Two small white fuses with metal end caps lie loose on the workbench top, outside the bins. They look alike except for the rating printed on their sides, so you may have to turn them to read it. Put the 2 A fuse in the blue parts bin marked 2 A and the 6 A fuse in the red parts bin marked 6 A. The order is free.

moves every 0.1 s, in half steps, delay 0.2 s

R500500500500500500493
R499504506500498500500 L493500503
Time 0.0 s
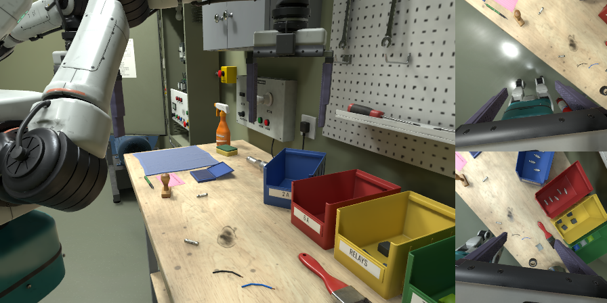C517 R529533402500600500593500463128e456475389 L425541415500600500593500464128e357489443

R495512516500496500486 L481500507
R489524536500490500500 L462500516
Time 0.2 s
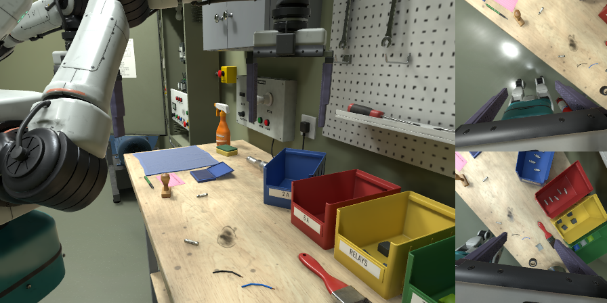C517 R529533402500600501593501464128e456475389 L424541415500600500593500464128e356489443

R483538558497484501481 L439500526
R478550573497480501500 L420500533
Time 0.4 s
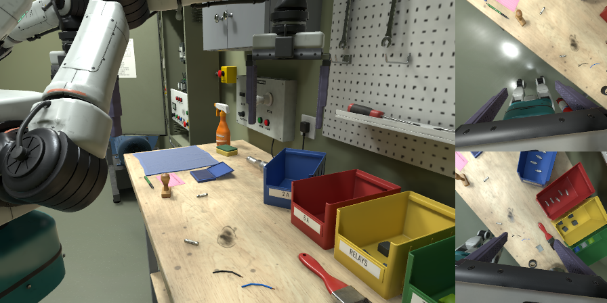C517 R528536406500600501594501467114e455476391 L421541417500600500593500464128e353490445

R474556583499478502493 L407500536e408514523
R472558586499478502500 L401500537e401516516
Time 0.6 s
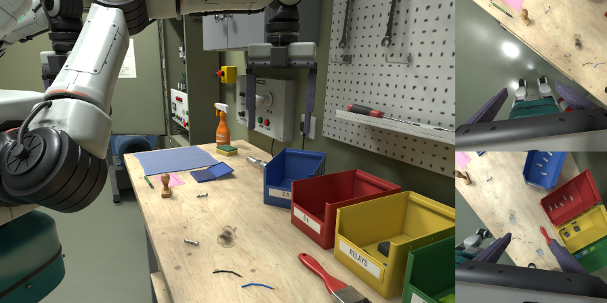C517 R526541414499600499597500474106e454480395 L412541421501600500593500464128e344491448

R470560582499478502493 L403500538e399518507
R469560584499476502500 L407500539e404516499
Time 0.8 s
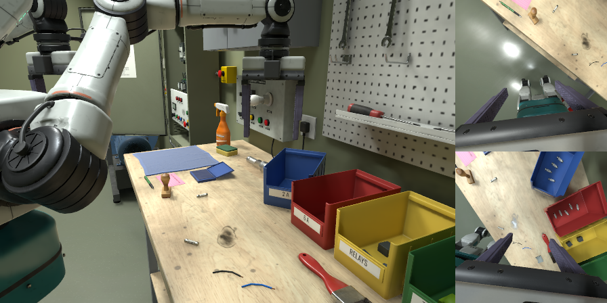C517 R523546421499600498598501480099e453482396 L404541424501600500593499464128e338492449

R469560584499476502493 L415500534e408506485
R465560582501476503500 L432500526e426502479
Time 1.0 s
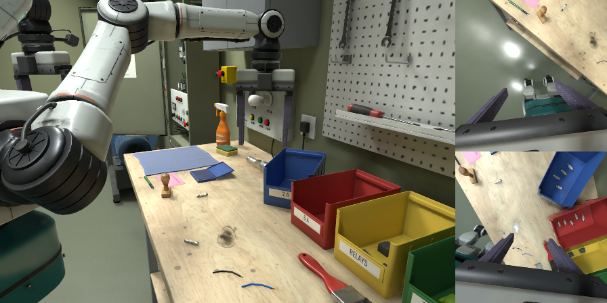C517 R519555432498600497600502492092e453488401 L391541429501600500593499464128e321495450

R462560580501478503493 L451498519e449506487
R459560581502478501500 L469498511
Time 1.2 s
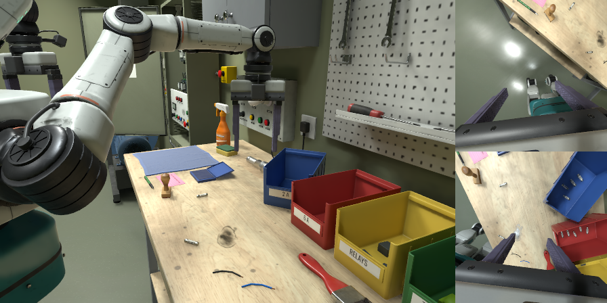C517 R515561442497600496600503501085e453492404 L383541432501600500593499464128e312496447

R456562578502478501492 L487500506
R452562574499478502500
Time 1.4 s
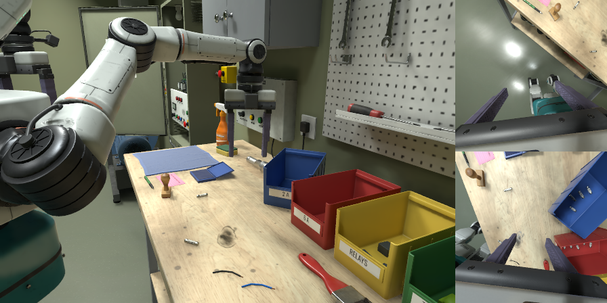C517 R510568451497600496600503509078e453497407 L379541433501600500593499463128e308497447

R448558569499478502493
R447550559501482503500
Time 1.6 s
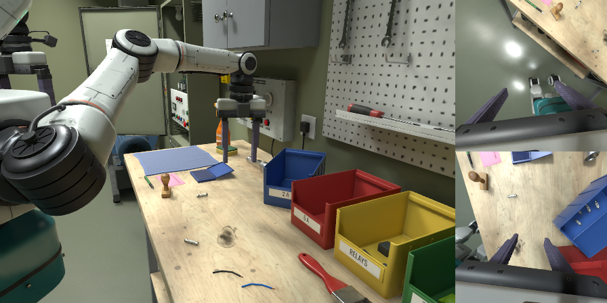C517 R506573457497600495599504516070e453500409 L378541434500600500593500464128e308497447

R454540544502486501493e499522509
R457536534502490501500e500512504 L500500500
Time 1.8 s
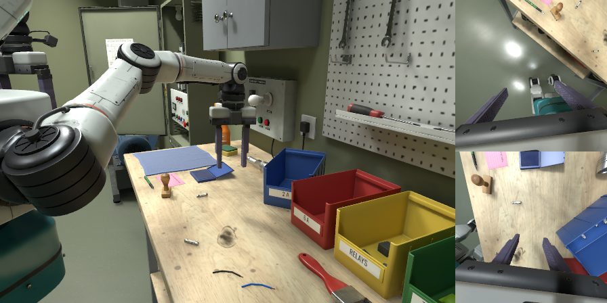C517 R499581465496600494597505525063e453508412 L379541434500600500593500464128e308497447

R453536534501490503500e500516504
R445546539501486503500e498530511
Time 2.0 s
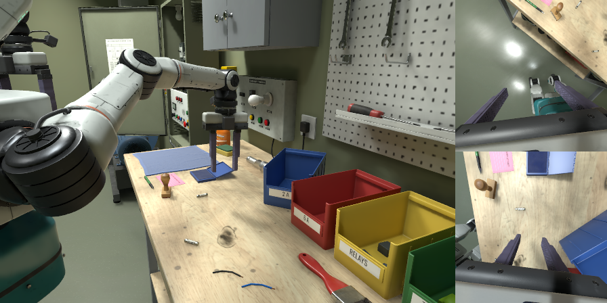C517 R494585469496600494596505529056e453509413 L379541434500600500593500464128e308497447

R437558543499484502500e498546511
R442560539500486500500
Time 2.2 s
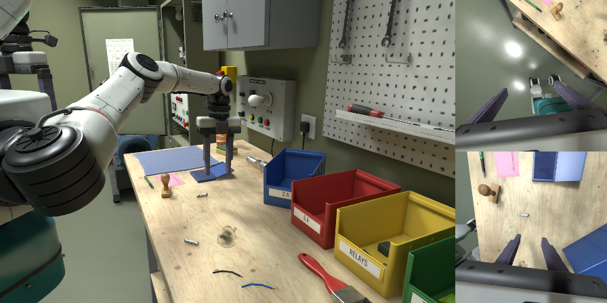C517 R488590474496600494594506534056e453512414 L379541434500600500593500464128e308497447

R458556530502492501500
R472544518501496503500
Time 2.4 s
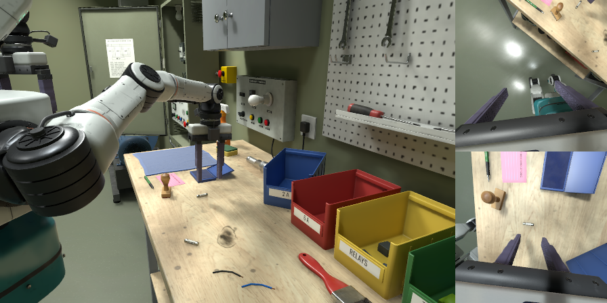C517 R481597478496600493592506539056e453518415 L379541434500600500593500464128e308497447

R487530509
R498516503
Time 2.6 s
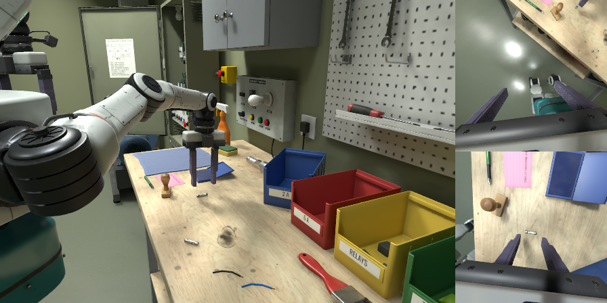C517 R478602480495600493591507541056e453523416 L379541434500600500593500464128e308497447

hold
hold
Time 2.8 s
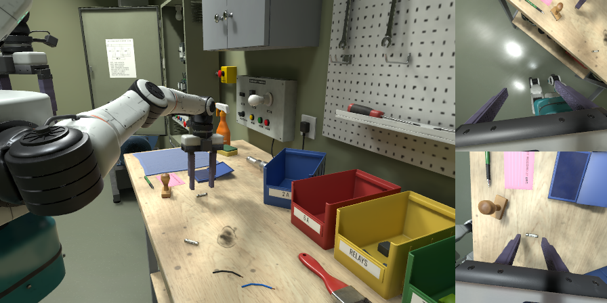C517 R477604481495600493591507541056e454524416 L379541434500600500593500464128e308497447

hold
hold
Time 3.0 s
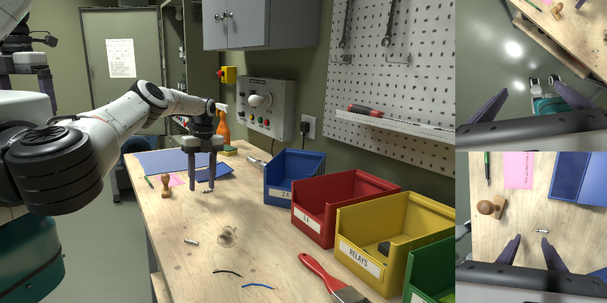C517 R477604481495600493591507541056e454525416 L379541434500600500593500464128e308497447

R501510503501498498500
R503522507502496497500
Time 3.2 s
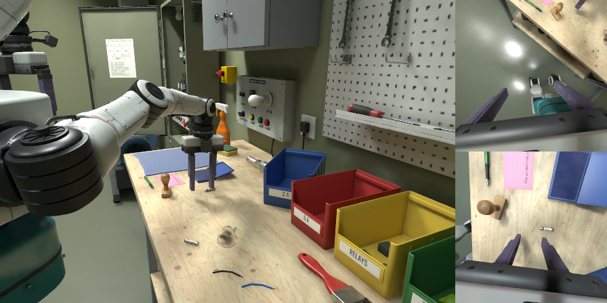C517 R477604481495600493591507541056e454524416 L379541434500600500593500464128e308497447

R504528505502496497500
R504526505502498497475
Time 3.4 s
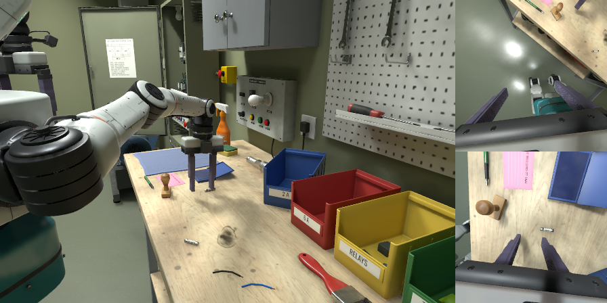C517 R478606481496600494590506542056e453526416 L379541434500600500593500464128e308497447

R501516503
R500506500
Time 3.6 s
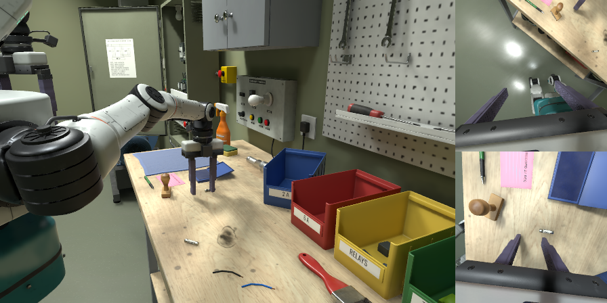C517 R478609482498600494590505543056e453527417 L379541434500600500593500464128e308497447

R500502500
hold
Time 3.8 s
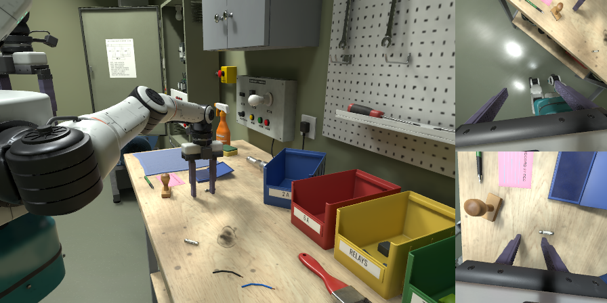C517 R478610482498600495590504543044e453528417 L379541434500600500593500464128e308497447

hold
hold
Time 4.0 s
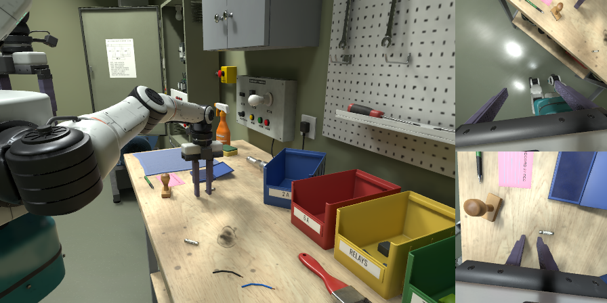C517 R478610482498600495590504543031e453528417 L379541434500600500593500464128e308497447

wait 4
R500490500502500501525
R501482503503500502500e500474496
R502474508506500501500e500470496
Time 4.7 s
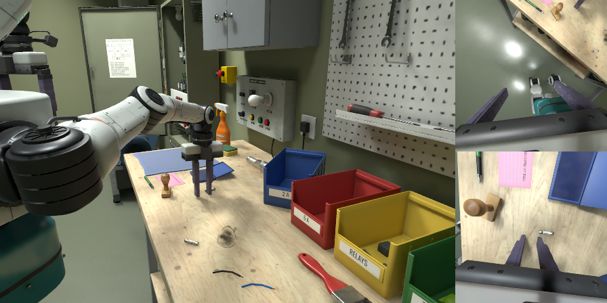C517 R478610482498600495590504543031e453527417 L379541434500600500593500464128e308497447

R507472516511500502500e498472496
R511482528516500505500e500486496
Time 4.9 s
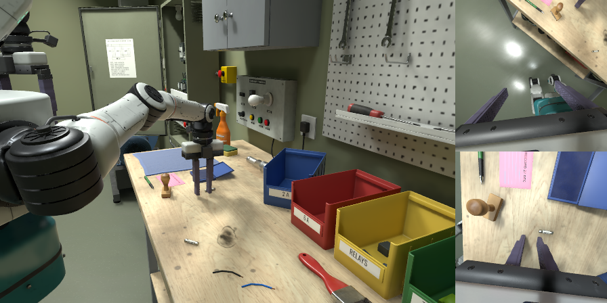C517 R478607482497600497590504543031e453523416 L379541434500600500593500464128e308497447

R515492536518500504500e512498500
R519500538518500504500e516508501
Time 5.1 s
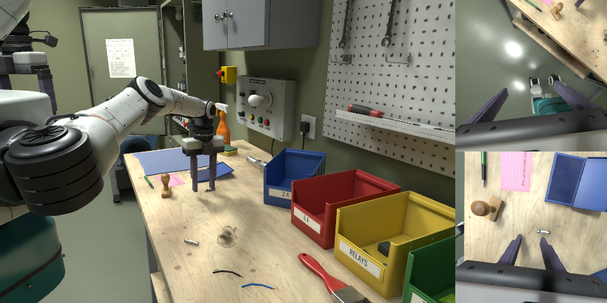C517 R479604485496600502590503543056e453522416 L379541434500600500593500464128e308497447

R515500536518500504500e511512502
R510502525512500503500e506512501
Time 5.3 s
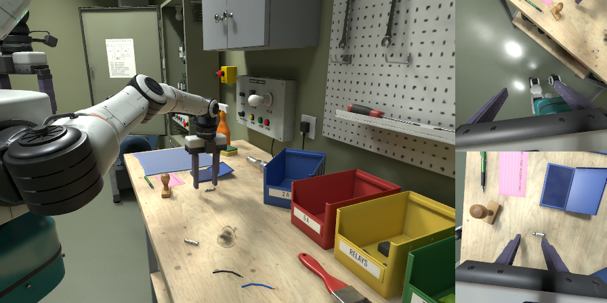C517 R481604489494599509590502544056e455522416 L379541434500600500593500464128e308497447

R507500516508500503500e504506500
hold
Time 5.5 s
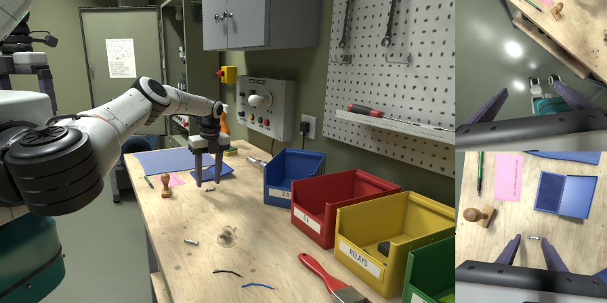C517 R482604492493599514590501544056e455523416 L379541434500600500593500464128e308497447

hold
hold
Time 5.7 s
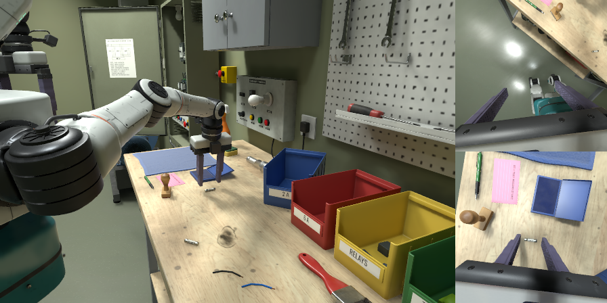C517 R483604493491598517590500544056e456524416 L379541434500600500593500464128e308497447

hold
hold
R498512499
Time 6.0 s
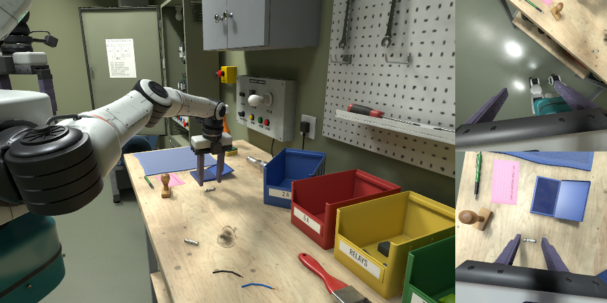C517 R483604494491598517590500544056e456524416 L379541434500600500593500464128e308497447

R498522499500498500500
R498528499
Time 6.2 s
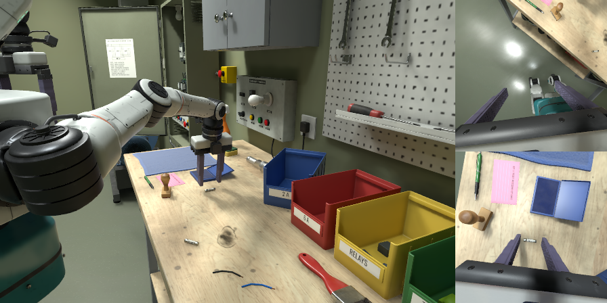C517 R483605493491598517590500544056e456524416 L379541434500600500593500464128e308497447

R498526499500498500475e494518501
R499516497e489516503
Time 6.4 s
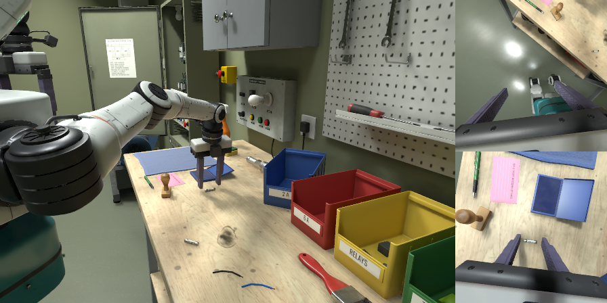C517 R483608493491598517590500544056e456526416 L379541434500600500593500464128e308497447

R500506500e497508501
hold
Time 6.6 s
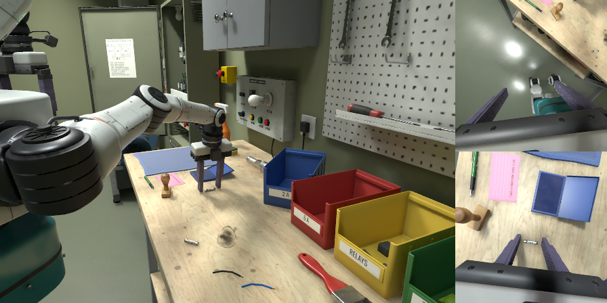C517 R483610493491598517589500545044e455528416 L379541434500600500593500464128e308497447

hold
hold
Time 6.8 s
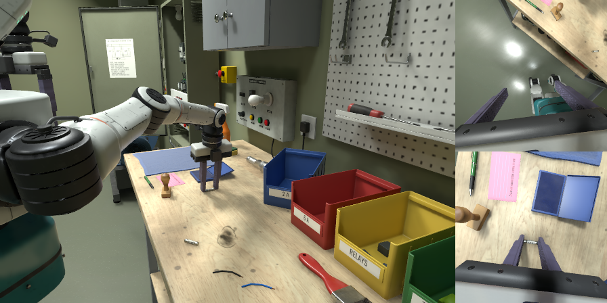C517 R483610493491598517589500545037e455528416 L379541433500600500593500464128e308497447

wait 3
R502492497501504503500
R505480489500508507500
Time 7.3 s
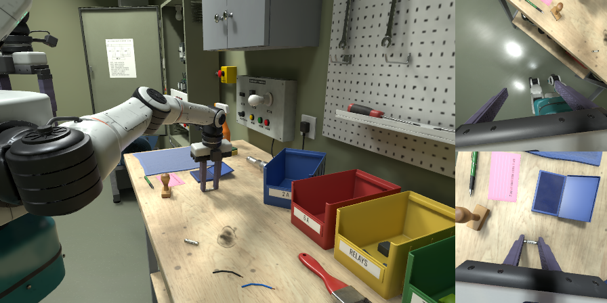C517 R483610493491598517589500545037e455528416 L379541433500600500593500464128e308497447

R507460478503512514500
R506440468504518519500
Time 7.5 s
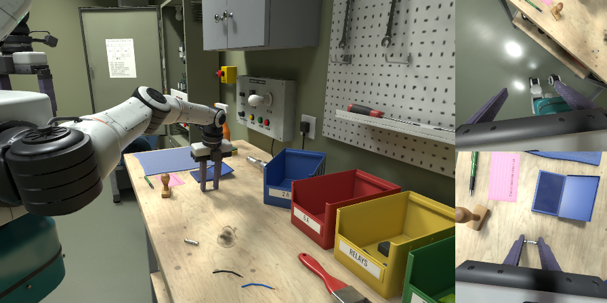C517 R483609493490598517590501543037e455526416 L379541434500600500593500464128e308497447

R500426458503522525500
R497420448504524528500e497418479
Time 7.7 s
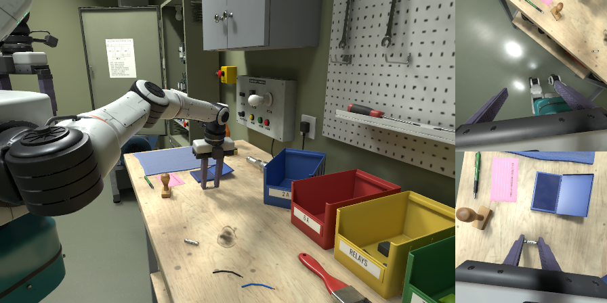C517 R484604490485597520592506538037e453519415 L379541434500600500593500464128e308497447

R491416443503524530500e500412469
R483414440500524531500e501420468
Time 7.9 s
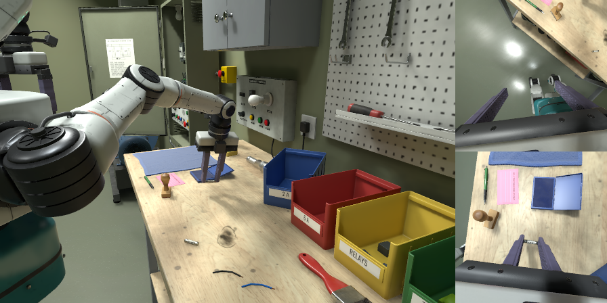C517 R484595485477595523594515530037e452509413 L379541434500600500593500464128e308497447

R480414438499522532500
R478412437499522532500
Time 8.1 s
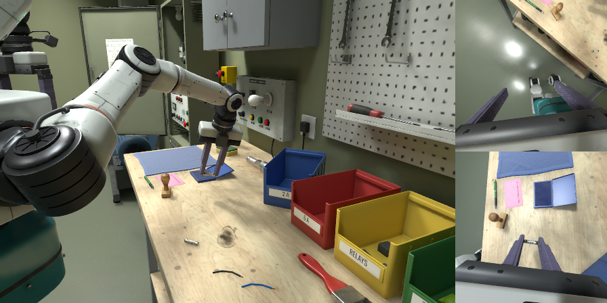C517 R482586478469591527594526521037e452500409 L379541434500600500593500464128e308497447

R477412436497520531500e505430454
R475412435494520532500e500438455
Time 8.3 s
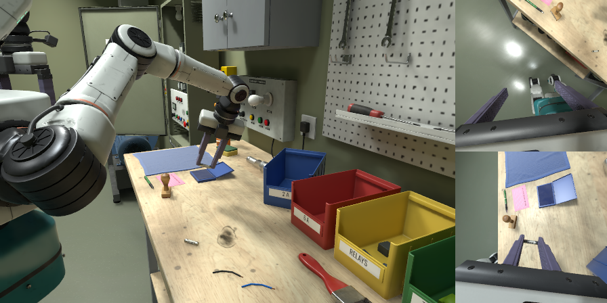C517 R480576472461587530592537513037e451492405 L379541434500600500593500464128e308497447

R473410434493520533500e493450458
R471410433495518535500
